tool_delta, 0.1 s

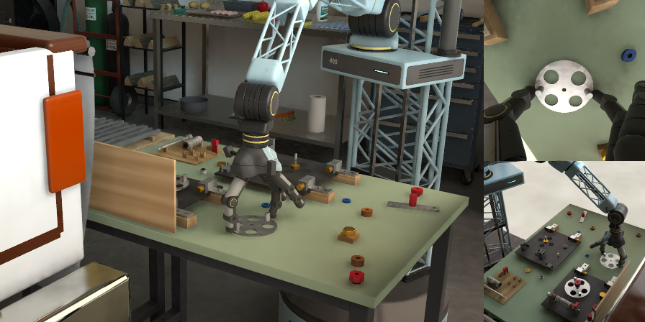R 42 647 1534, 0 100 0, 76 0 64, 105, tips 0 -66 176, 30 123 158, 0 63 178, -30 124 158. Base. Camera 674, 1 32 95, 100 -2 0

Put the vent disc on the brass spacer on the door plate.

R500500500500500500482t500514500i500493506m500478500r500493506
